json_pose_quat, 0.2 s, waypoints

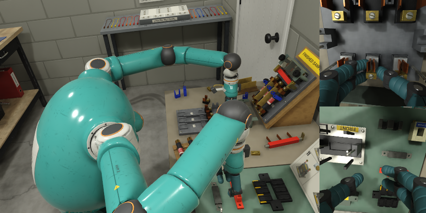R 329 -405 173, -1 0 -100, 13 99 0, 28, tips 0 -23 145, 12 22 147, -12 22 147. L 582 20 39, -3 -8 -100, 32 94 -8, 10, tips 0 13 145, 12 -13 146, -12 -15 146. Base. Camera 82 -790 772, 18 79 -59, 95 -30 -11
{"right": {"position": [0.329, -0.405, 0.173], "rotation": [0.004, -0.067, -0.998, 0.000], "gripper": 0.028, "thumb": [0.000, -0.023, 0.145], "index": [0.012, 0.022, 0.147], "middle": [-0.012, 0.022, 0.147]}, "left": {"position": [0.582, 0.020, 0.039], "rotation": [0.010, -0.163, -0.986, 0.041], "gripper": 0.010, "thumb": [0.000, 0.013, 0.145], "index": [0.012, -0.013, 0.146], "middle": [-0.012, -0.015, 0.146]}, "base": [0.000, 0.000, 0.000]}

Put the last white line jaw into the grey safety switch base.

{"right": {"position": [0.329, -0.406, 0.173]}, "left": {"position": [0.581, 0.020, 0.031], "gripper": 0.000, "thumb": [0.000, 0.000, 0.139], "index": [0.012, -0.004, 0.143], "middle": [-0.012, -0.002, 0.140]}}
